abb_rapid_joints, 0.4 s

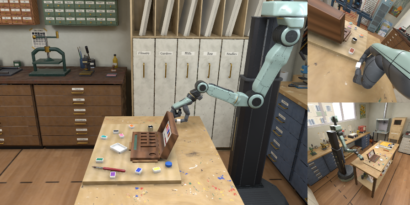R joints 94 13 97 6 -70 10, 91 -598 44, 20 -6 -98, -17 -99 3, 8, tips 22 37 128, 24 73 130, 8 54 76, -14 51 67. Torso joints 714. Base. Camera 1506 -884 713, -93 9 -35, 9 100 1
MoveAbsJ [94.0,12.8,97.1,6.1,-70.1,9.6], vmax, fine, tool0;
g_MoveTo 8.0;
Set_thumb [22.2,36.6,128.3];
Set_index [24.0,73.3,130.2];
Set_middle [8.4,54.2,75.9];
Set_ring [-13.6,51.2,67.2];
Set_torso [714.0];
Set_base [0.0,0.0,0.0];

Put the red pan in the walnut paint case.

MoveAbsJ [93.0,18.7,90.4,-1.1,-70.2,-3.3], vmax, fine, tool0;
g_MoveTo 0.0;
Set_thumb [22.9,40.5,126.4];
Set_index [24.8,69.7,128.8];
Set_middle [8.4,53.8,76.1];
Set_ring [-13.6,51.2,67.1];
